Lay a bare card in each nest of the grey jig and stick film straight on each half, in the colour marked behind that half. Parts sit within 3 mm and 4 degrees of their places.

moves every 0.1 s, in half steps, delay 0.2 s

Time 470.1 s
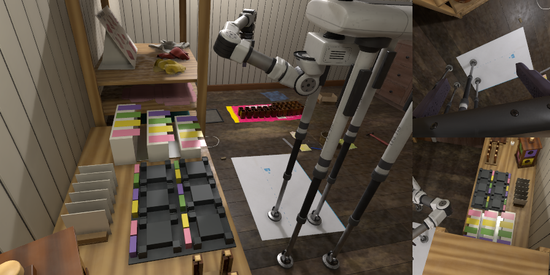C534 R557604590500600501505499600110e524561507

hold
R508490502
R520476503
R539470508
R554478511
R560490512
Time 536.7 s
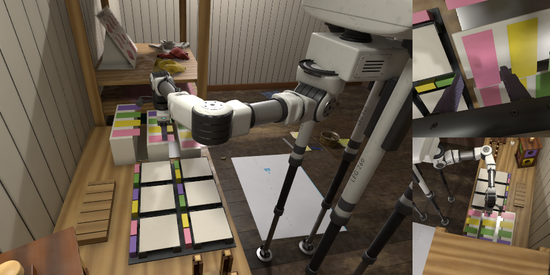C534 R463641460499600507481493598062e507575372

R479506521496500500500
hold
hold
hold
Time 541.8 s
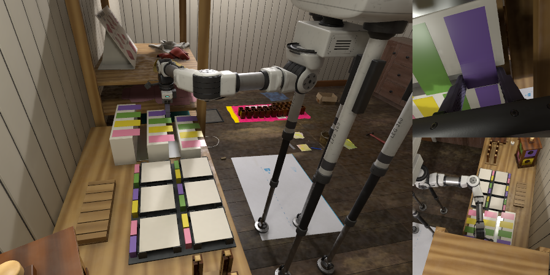C534 R460648516500600499481501598050e505578439

hold
hold
hold
hold
R502476499e500482500
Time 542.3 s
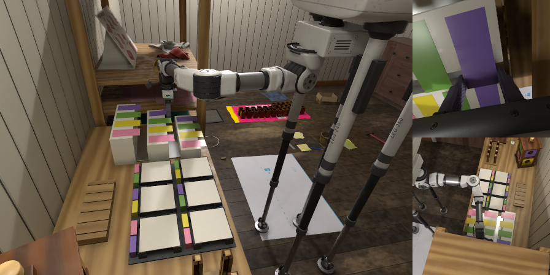C534 R461648516500600499481501598050e505577439

R503450496e503468494
R505426481e510454481
R507426459
R510444428
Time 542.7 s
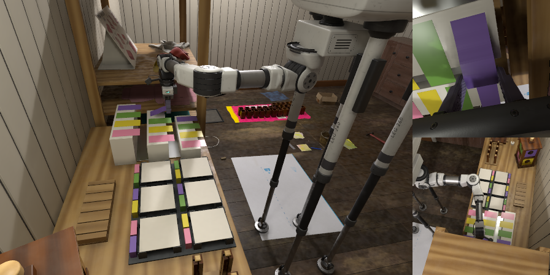C534 R461642516500600499481501598050e505574438

R515470400
R517492383e553490406
R518500380e560490407
R516504381e560496416
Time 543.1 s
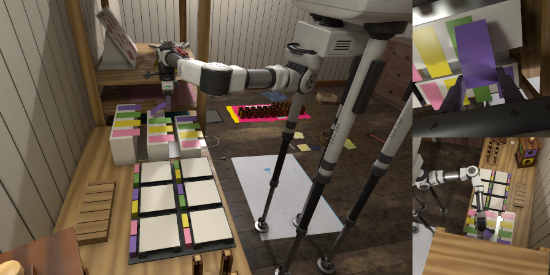C534 R463632500500600499481501598050e510569427

R519506382e563502421
R518508380e566504426
R516510381e569502431
R517510383e570504438
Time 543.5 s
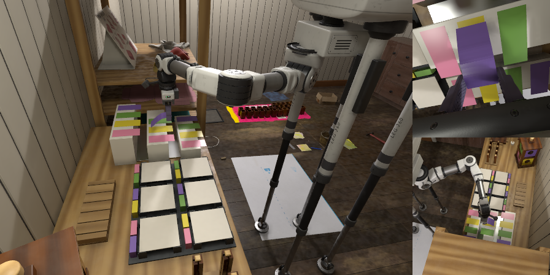C534 R467633474500600499481501598050e526568406

R517510383e574508440
R517512383e572506448
R516512381e570506454
R516514381e571506458
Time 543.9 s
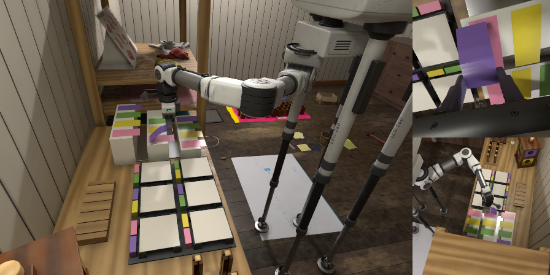C534 R470634453500600500481500598050e537569396

R517510383e571504463
R517514383e563510469
R517512383e559508474
R517512383e558508477
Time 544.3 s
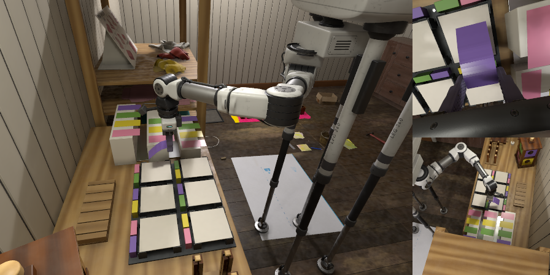C534 R473637430500600500481500598050e551570388

R517514383e555506480
R516514381e548510484
R516514381498500501500e543510487
R516512381e534510490
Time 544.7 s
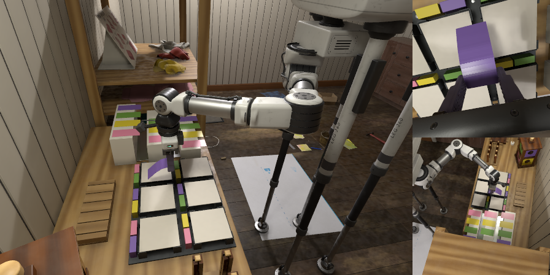C534 R476640406500600500481500598050e562572383

R517512383e530510492
R517514383e522512494
R518516385e514510497
R515518388e506510499
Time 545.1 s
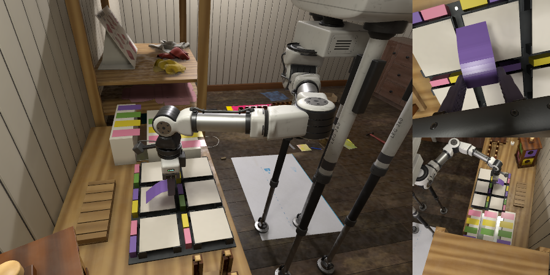C534 R480643380500600500481500598050e570575380

R515522395e502518499
R510522416e496516500
R508524441e494512501
R504516470e494506501
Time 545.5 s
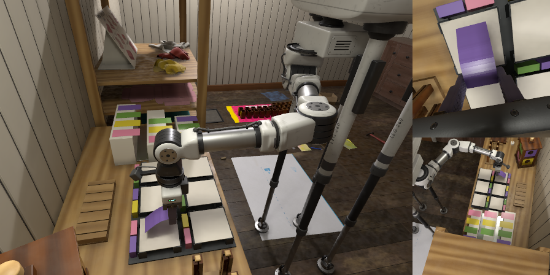C534 R483647359500600500481500598050e571578380

Re503504501
hold
hold
hold
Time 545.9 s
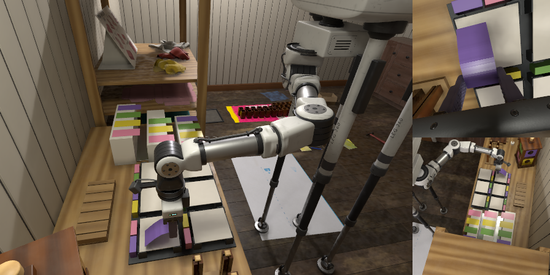C534 R484649356500600500481500598050e570579380

R500524500
R501546502
R501560502
R500552500
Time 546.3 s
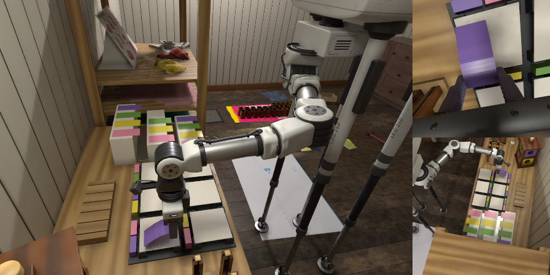C534 R484652356500600500481500598050e570580380

R502536499e494512501
R502516499500500500512
R500504500
hold
